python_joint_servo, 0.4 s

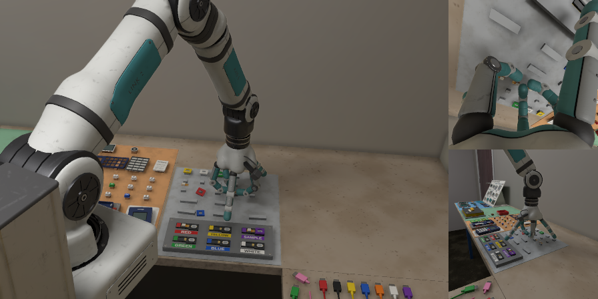R joints 4 51 93 0 36 -93, 625 -39 30, -1 0 -100, 2 100 0, 15, tips 0 -15 132, 110 -36 132, 9 13 132, -9 12 132, -108 -35 133. Torso joints 736. Base. Camera -356 -451 822, 77 35 -53, 44 -90 4
arm.servo_j([0.072, 0.899, 1.625, 0.006, 0.623, -1.628])
arm.gripper.move(0.015)
arm.move_thumb(0.000, -0.015, 0.132)
arm.move_index(0.110, -0.036, 0.132)
arm.move_middle(0.009, 0.013, 0.132)
arm.move_ring(-0.009, 0.012, 0.132)
arm.move_little(-0.108, -0.035, 0.133)
torso.move(0.736)
base.move(0.000, 0.000, 0.000)

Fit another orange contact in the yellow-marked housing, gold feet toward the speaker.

arm.servo_j([0.039, 0.987, 1.440, -0.002, 0.710, -2.052])
arm.gripper.move(0.014)
arm.move_index(0.109, -0.036, 0.132)
arm.move_middle(0.009, 0.012, 0.132)
arm.move_ring(-0.008, 0.011, 0.132)
arm.move_little(-0.110, -0.035, 0.131)
